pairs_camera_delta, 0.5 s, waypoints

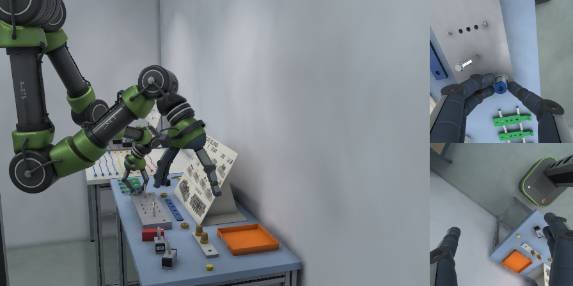R -62 94 1034, 0 98 21, -88 -10 47, 126, tips 0 -75 146, 12 74 147, -12 74 147. L -332 195 1955, 1 98 21, -100 0 2, 19, tips 0 18 144, 12 -18 146, -12 -18 147. Base. Camera 1453, 0 -98 -21

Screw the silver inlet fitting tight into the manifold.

R: position x=+0 y=+0 z=+0 rotation rx=+0.1 ry=+0.0 rz=-0.1 thumb thumb_x=+0 thumb_y=+0 thumb_z=+0 index index_x=+0 index_y=+0 index_z=+0 middle middle_x=+0 middle_y=+0 middle_z=+0 | L: position x=+2 y=+0 z=-2 rotation rx=-0.4 ry=-69.6 rz=-14.9 grip=+6 thumb thumb_x=+0 thumb_y=+3 thumb_z=+1 index index_x=+0 index_y=-1 index_z=+0 middle middle_x=+0 middle_y=-3 middle_z=+0 | base forward=+0 left=-1 turn_left=+0.0
